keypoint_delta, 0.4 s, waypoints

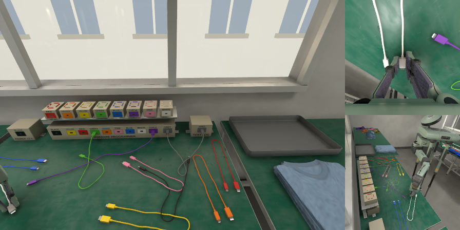R -559 547 297, 12 99 -9, 61 0 79, 16. Base. Camera 568, 0 54 84, 100 0 0

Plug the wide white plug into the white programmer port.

R528444517515500515491500493 B500500500
